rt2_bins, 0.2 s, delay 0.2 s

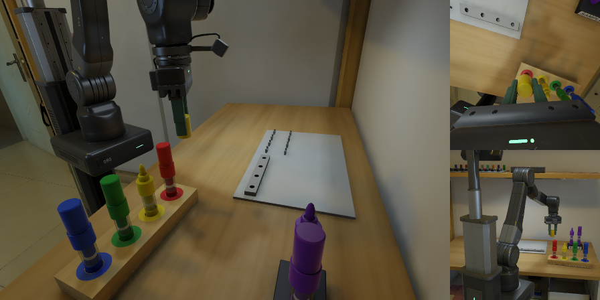R 581 -87 200, 0 0 -100, 60 -80 0, 29. Base. Camera 934 -409 370, -55 71 -44, 81 59 -5

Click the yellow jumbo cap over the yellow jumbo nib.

0 122 100 126 128 128 128 214 128 128 128
